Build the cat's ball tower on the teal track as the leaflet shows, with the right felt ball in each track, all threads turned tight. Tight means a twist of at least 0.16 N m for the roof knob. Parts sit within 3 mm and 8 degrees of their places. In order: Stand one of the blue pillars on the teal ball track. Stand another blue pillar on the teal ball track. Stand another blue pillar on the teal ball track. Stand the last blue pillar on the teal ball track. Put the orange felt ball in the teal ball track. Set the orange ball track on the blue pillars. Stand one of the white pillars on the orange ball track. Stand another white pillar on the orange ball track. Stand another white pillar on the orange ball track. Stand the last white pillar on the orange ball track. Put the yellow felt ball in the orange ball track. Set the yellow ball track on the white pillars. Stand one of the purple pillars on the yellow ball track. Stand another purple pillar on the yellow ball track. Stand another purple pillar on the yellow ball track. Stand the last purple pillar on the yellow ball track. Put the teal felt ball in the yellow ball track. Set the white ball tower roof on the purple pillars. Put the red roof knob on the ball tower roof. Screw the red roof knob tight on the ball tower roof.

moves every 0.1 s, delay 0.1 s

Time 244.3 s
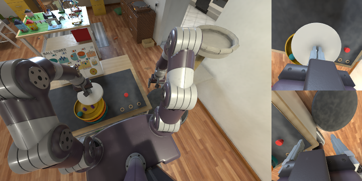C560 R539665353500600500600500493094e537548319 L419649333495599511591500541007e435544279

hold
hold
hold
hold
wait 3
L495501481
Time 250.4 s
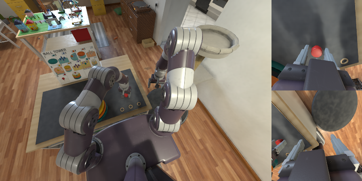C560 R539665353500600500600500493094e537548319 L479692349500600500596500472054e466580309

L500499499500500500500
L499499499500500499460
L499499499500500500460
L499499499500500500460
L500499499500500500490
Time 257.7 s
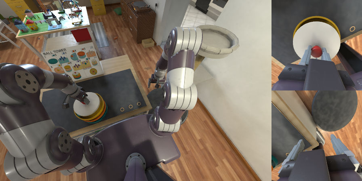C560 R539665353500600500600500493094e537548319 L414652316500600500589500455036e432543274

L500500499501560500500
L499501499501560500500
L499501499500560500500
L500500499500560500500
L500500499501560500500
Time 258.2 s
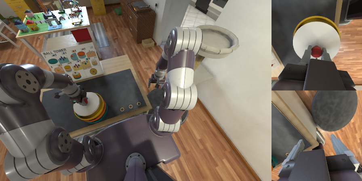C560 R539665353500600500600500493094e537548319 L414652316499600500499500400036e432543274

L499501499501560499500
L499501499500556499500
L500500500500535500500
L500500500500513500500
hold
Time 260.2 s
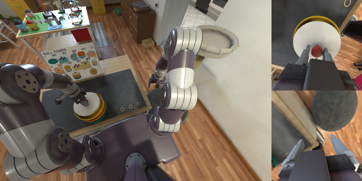C560 R539665353500600500600500493094e537548319 L414652316500600500563500422046e432543274

L500499499500440500500
L500499499500440500500
L500499499500440500500
L500499499499441500500
L500499499499441500500
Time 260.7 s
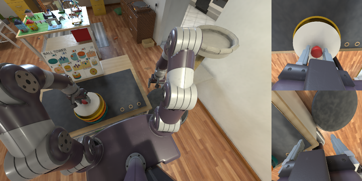C560 R539665353500600500600500493094e537548319 L414652316500600500598500521046e432543274

L500500499500440500500
L500500499500440500500
L500499498500440500500
L500499499500441501500
L500499499500441501500
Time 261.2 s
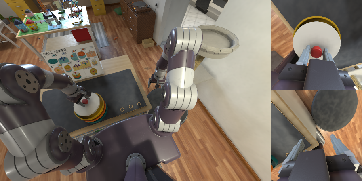C560 R539665353500600500600500493094e537548319 L414652316500600500525500597046e432543274

L500499499500440500500
L500499499500440500500
L500499499500440500500
L500499499500440500500
L500499499500441500500
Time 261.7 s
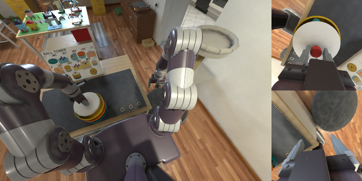C560 R539665353500600500600500493094e537548319 L414652316500600500425500566046e432543274

L501500499500441501500
L501500499500444501500
L500499499500464500500
L500499499500487500500
hold
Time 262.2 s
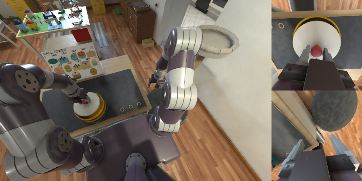C560 R539665353500600500600500493094e537548319 L414652316500600500401500486046e432543274

hold
L500499499500500500460
L500499499500500500460
L500499499500500500464
hold
L500499498501504500500
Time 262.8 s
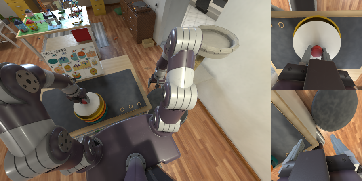C560 R539665353500600500600500493094e537548319 L414652316500600500401500486036e432543274

L500499498501525500500
L500499499500547500500
L499499499500558500500
L499499499500557500500
L500499499501543500500
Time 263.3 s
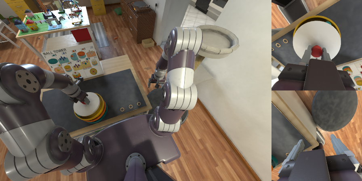C560 R539665353500600500600500493094e537548319 L414652316500600500405500531036e432543274

L500499499501529500500
L500499499500521500500
L499500499500520500500
L499500499500520500500
L500499499500523500500
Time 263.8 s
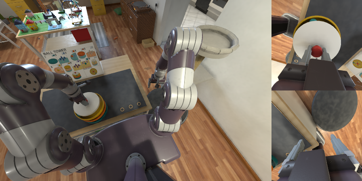C560 R539665353500600500600500493094e537548319 L414652316500600500443500582036e432543274

L500499499501536500500
L500499499501548500500
L500499499500542500500
L500500499500529500500
L499499499500521500500
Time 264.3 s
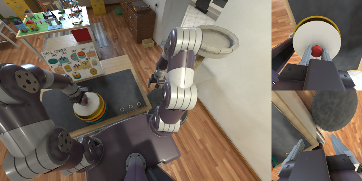C560 R539665353500600500600500493094e537548319 L414652316500600500509500600036e432543274

L500499499500520500500
L500500500500520500500
L500500499501522500500
L500499499501536499500
L500499499500551499500
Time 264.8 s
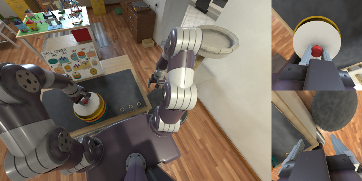C560 R539665353500600500600500493094e537548319 L414653316499600500547500588036e432543274

L500500500500558500500
L500500500500557500500
L500499499500544500500
L500499499500529500500
L500500499501521500500
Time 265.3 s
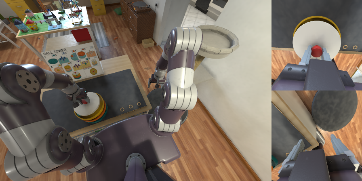C560 R539665353500600500600500493094e537548319 L414652316500600500598501521036e432543275

L500500499501520499500
L500499499500520499500
L500499500500522500500
L500500500500536500500
L500500499501551500500
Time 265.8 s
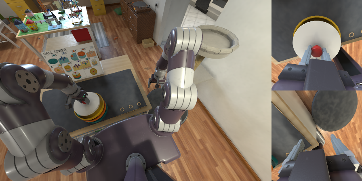C560 R539665353500600500600500493094e537548319 L414653316500600500597500476036e432543274

L500500499501559500500
L500500499500560500500
L500499499500560500500
L501499499500560500500
L501500499500560500500
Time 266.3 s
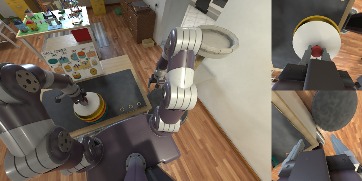C560 R539665353500600500600500493094e537548319 L414653316500600500530500405036e432543274

L500500499500560500500
L500499498501560499500
L500499498500556499500
L500499499500535500500
hold
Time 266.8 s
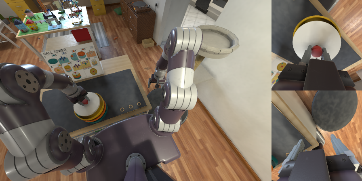C560 R539665353500600500600500493094e537548319 L414653316500600500429500429036e432543274

L500499499501503500500
hold
L500499499500500500500
hold
hold
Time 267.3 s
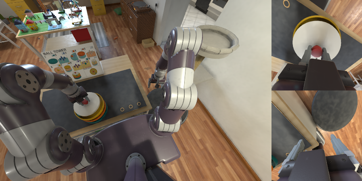C560 R539665353500600500600500493094e537548319 L414653316500600500421500438036e432543274

L500499499500500500510
hold
hold
hold
L500500499500496500500
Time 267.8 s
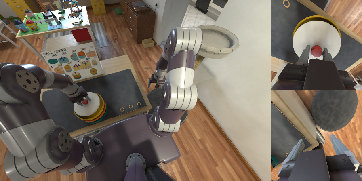C560 R539665353500600500600500493094e537548319 L414653316500600500421500438046e432543275

L500500499500475500500
L500499499500453501500
L500499498500442501500
L500499498500440500500
L500499499500440500500
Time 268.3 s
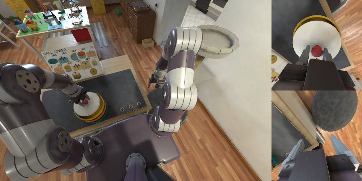C560 R539665353500600500600500493094e537548319 L414653316500600500467500405046e432543274

L500499500500440500500
L500500499500440500500
L500500499500440500500
L500499499500440500500
L500499499499440500500
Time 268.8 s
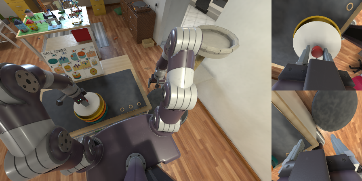C560 R539665353500600500600500493094e537548319 L414653316500600500570500429046e432543274

L500499499499439500500
L500499499500440500500
L500499499500440500500
L500499499500440500500
L500499499500440500500
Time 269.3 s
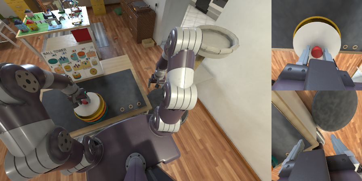C560 R539665353500600500600500493094e537548319 L414653316500600500595500531046e432543274

L501500499500440500500
L501500499500440500500
L500499499500440500500
L500499499500440500500
L500499499500439500500
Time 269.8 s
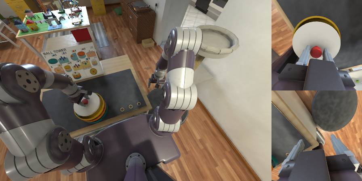C560 R539665353500600500600500493094e537548319 L414653316500600500526500597046e432543274

L500499499500440500500
L500499499500440500500
L500499499500440500500
L500499498500440500500
L500500498499440500500
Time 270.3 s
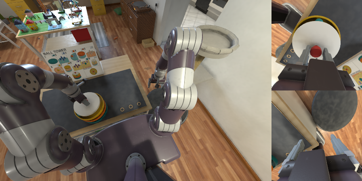C560 R539665353500600500600500493094e537548319 L414653316500600500418500557046e432543274

L500500499499444500500
L500499500500464501500
hold
hold
hold
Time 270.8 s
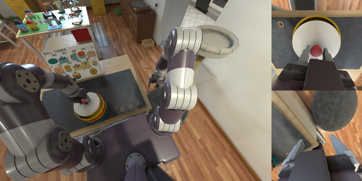C560 R539665353500600500600500493094e537548319 L414653316500600500401500484046e432543274

L500500499500500500460
L500500499500500500460
L500499499500500500463
hold
L500499499500504500500
